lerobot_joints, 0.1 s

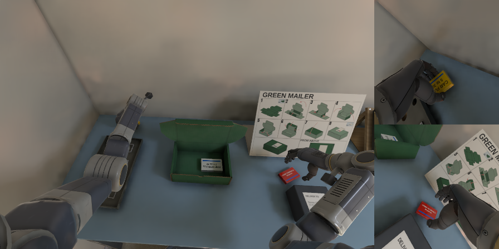R joints 33 23 15 85 30 -97 -70, 444 -404 882, 0 0 -100, 88 48 0, 66, tips 15 6 124, 21 87 126, 4 87 125, -13 88 122, -27 88 109. L joints 6 52 -11 31 -27 -67 72, 670 330 835, 0 0 -100, -46 -89 0, 46, tips 16 -13 124, 21 -75 125, 4 -73 125, -12 -71 121, -27 -90 109. Torso joints 645. Base. Camera 113 5 1503, 65 4 -76, 6 -100 0
{"right_j1.pos": 32.8, "right_j2.pos": 22.9, "right_j3.pos": 15.4, "right_j4.pos": 85.4, "right_j5.pos": 30.2, "right_j6.pos": -96.6, "right_j7.pos": -69.7, "right_grip.pos": 69, "right_thumb_x.pos": 14.8, "right_thumb_y.pos": 6.4, "right_thumb_z.pos": 124.3, "right_index_x.pos": 21.0, "right_index_y.pos": 87.3, "right_index_z.pos": 125.7, "right_middle_x.pos": 3.8, "right_middle_y.pos": 87.2, "right_middle_z.pos": 125.1, "right_ring_x.pos": -13.0, "right_ring_y.pos": 87.8, "right_ring_z.pos": 121.9, "right_little_x.pos": -26.7, "right_little_y.pos": 88.3, "right_little_z.pos": 109.4, "left_j1.pos": 6.0, "left_j2.pos": 51.6, "left_j3.pos": -10.6, "left_j4.pos": 31.4, "left_j5.pos": -26.8, "left_j6.pos": -67.5, "left_j7.pos": 72.0, "left_grip.pos": 48, "left_thumb_x.pos": 15.8, "left_thumb_y.pos": -13.2, "left_thumb_z.pos": 124.2, "left_index_x.pos": 21.1, "left_index_y.pos": -74.8, "left_index_z.pos": 125.4, "left_middle_x.pos": 4.2, "left_middle_y.pos": -73.2, "left_middle_z.pos": 125.4, "left_ring_x.pos": -12.4, "left_ring_y.pos": -71.1, "left_ring_z.pos": 121.2, "left_little_x.pos": -27.5, "left_little_y.pos": -90.4, "left_little_z.pos": 108.8, "t1.pos": 644.7, "forward.pos": 0.0, "left.pos": 0.0, "turn_left.pos": 0.0}

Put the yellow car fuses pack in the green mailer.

{"right_j1.pos": 32.8, "right_j2.pos": 22.9, "right_j3.pos": 15.4, "right_j4.pos": 85.4, "right_j5.pos": 30.2, "right_j6.pos": -96.6, "right_j7.pos": -69.7, "right_grip.pos": 69, "right_thumb_x.pos": 14.9, "right_thumb_y.pos": 6.3, "right_thumb_z.pos": 124.3, "right_index_x.pos": 21.0, "right_index_y.pos": 87.5, "right_index_z.pos": 125.7, "right_middle_x.pos": 3.8, "right_middle_y.pos": 87.4, "right_middle_z.pos": 125.1, "right_ring_x.pos": -12.9, "right_ring_y.pos": 88.0, "right_ring_z.pos": 121.9, "right_little_x.pos": -27.0, "right_little_y.pos": 89.9, "right_little_z.pos": 109.4, "left_j1.pos": 6.4, "left_j2.pos": 51.8, "left_j3.pos": -9.9, "left_j4.pos": 39.0, "left_j5.pos": -25.9, "left_j6.pos": -74.2, "left_j7.pos": 67.5, "left_grip.pos": 33, "left_thumb_x.pos": 15.7, "left_thumb_y.pos": -25.8, "left_thumb_z.pos": 122.6, "left_index_x.pos": 21.0, "left_index_y.pos": -67.7, "left_index_z.pos": 124.4, "left_middle_x.pos": 4.3, "left_middle_y.pos": -69.3, "left_middle_z.pos": 124.4, "left_ring_x.pos": -12.3, "left_ring_y.pos": -69.6, "left_ring_z.pos": 121.4, "left_little_x.pos": -27.4, "left_little_y.pos": -90.5, "left_little_z.pos": 108.9, "t1.pos": 644.7, "forward.pos": -0.1, "left.pos": -0.2, "turn_left.pos": 0.0}
